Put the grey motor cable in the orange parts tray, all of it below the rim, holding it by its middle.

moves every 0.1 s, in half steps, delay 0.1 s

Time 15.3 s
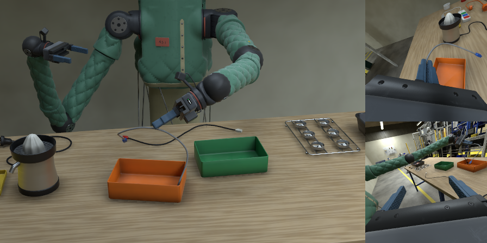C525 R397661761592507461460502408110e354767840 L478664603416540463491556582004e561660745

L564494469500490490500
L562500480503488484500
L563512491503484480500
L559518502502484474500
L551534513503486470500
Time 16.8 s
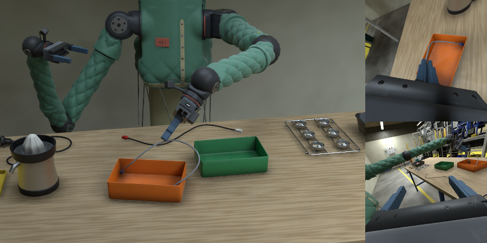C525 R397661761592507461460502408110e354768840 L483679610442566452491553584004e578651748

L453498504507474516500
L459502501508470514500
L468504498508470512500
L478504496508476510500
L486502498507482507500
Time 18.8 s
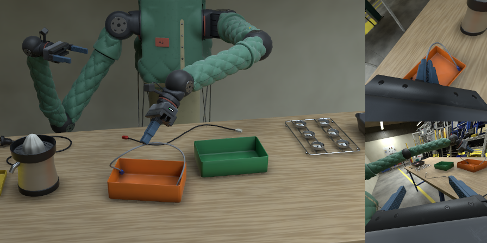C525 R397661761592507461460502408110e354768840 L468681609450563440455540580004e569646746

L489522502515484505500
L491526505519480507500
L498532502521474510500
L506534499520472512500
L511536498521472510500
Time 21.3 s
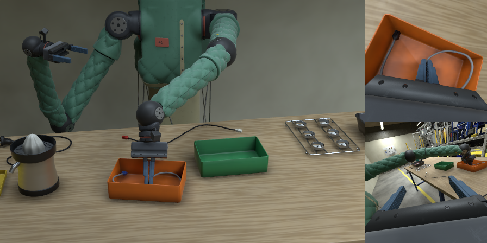C525 R397661761592507461460502408110e353768839 L471715605497584446400495497004e536652745

L513494508495476503500
L511492508495480503500
L509492506498486502500
L507494505500490500500
hold
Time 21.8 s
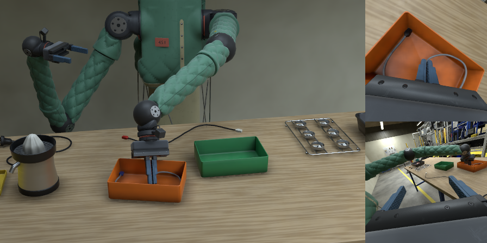C525 R397661761592507461460502408110e353768839 L474714605507582443403491476004e535648745

hold
hold
L503496505500500500521
hold
hold
hold
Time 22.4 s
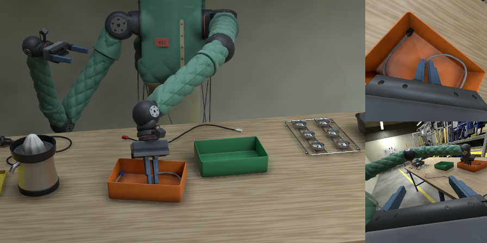C525 R397661761592507461460502408110e353768839 L474714606509582444404492473021e534648745

hold
hold
L503490505
L503480507
L502462511498502500500
L501444516498506500500
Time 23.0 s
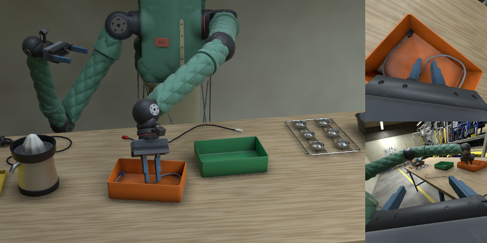C525 R397661761592507461460502408110e353768839 L474712606509582443404492473025e535647745

L504426523496512497500
L505412529495522495500
L503406539493532495500
L504408549493536493500
L503420551493534493500
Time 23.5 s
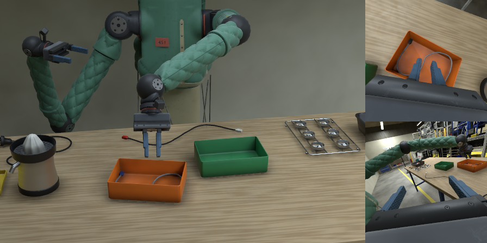C525 R397660761592507461460502408110e353768839 L475692613501579439400495492025e549631747

L501426551495530493500
L503442543497522495500
L503456531496514497500
L503474519498508500500
L502486511
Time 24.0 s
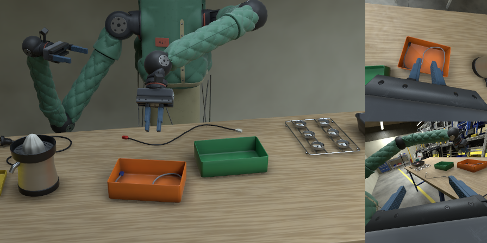C525 R397661761592507461460502408110e353768839 L475677623492576435401500512025e564618752

hold
hold
hold
hold
hold
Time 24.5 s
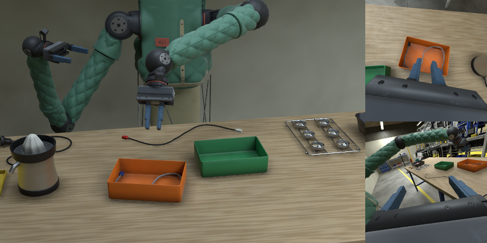C525 R397661761592507461460502408110e353768839 L475676624492576436401500513025e566617752

hold
hold
hold
hold
hold
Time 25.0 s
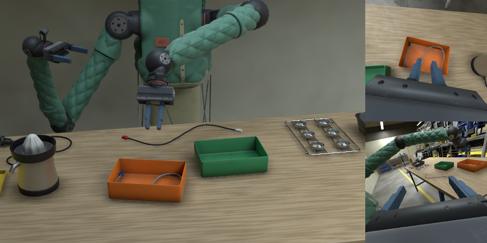C525 R397661761592507461460502408110e353768839 L475676624492576436401500513025e566617752

done
